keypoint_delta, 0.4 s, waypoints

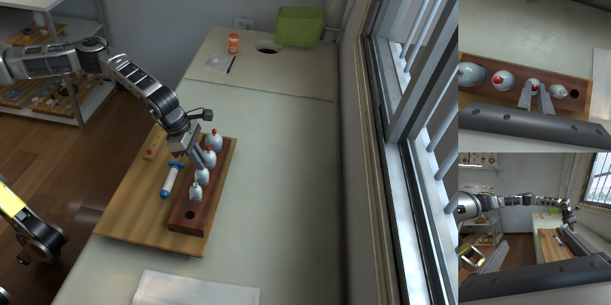R -434 529 367, 28 7 96, 93 -25 -25, 110. L -44 697 678, 44 89 -10, -21 0 -98, 13. Base. Camera 1510, 3 69 72, 100 -5 0

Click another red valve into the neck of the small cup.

R502500500499501500499501500 L502499500493502486499503514 B500500500
